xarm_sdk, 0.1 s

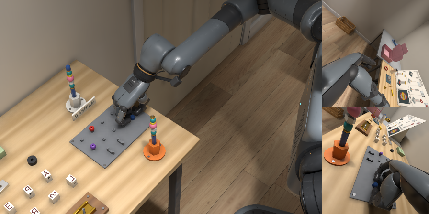R 561 -66 7, 0 0 -100, 60 80 0, 9, tips 17 29 108, 25 64 109, 6 44 75, -13 40 67. L 246 505 343, 95 -18 -27, -7 -92 39, 96, tips 17 13 122, 29 -106 123, 6 -107 125, -18 -107 121. Base. Camera 227 724 1099, 19 -60 -77, -95 -30 0
right.set_servo_cartesian([560.6, -66.4, 6.8, -179.9, 0.1, 142.8])
right.set_gripper_position(77)
right.move_thumb(16.9, 28.6, 107.5)
right.move_index(25.5, 63.7, 108.8)
right.move_middle(5.6, 43.9, 74.9)
right.move_ring(-13.1, 40.1, 66.7)
left.set_servo_cartesian([245.7, 504.6, 342.5, 124.3, -61.9, 48.0])
left.set_gripper_position(850)
left.move_thumb(16.8, 12.6, 122.0)
left.move_index(29.1, -106.0, 123.5)
left.move_middle(5.6, -106.9, 124.6)
left.move_ring(-18.0, -107.0, 121.0)
base.move(0.0, 0.0, 0.0)

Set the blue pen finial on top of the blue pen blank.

right.set_servo_cartesian([560.6, -66.6, 7.1, -180.0, 0.1, 142.8])
right.set_gripper_position(61)
right.move_thumb(16.9, 31.2, 107.5)
right.move_index(25.1, 61.2, 108.8)
right.move_middle(5.6, 44.2, 74.3)
right.move_ring(-13.1, 40.1, 66.8)
left.set_servo_cartesian([245.7, 504.7, 342.5, 124.4, -62.0, 48.0])
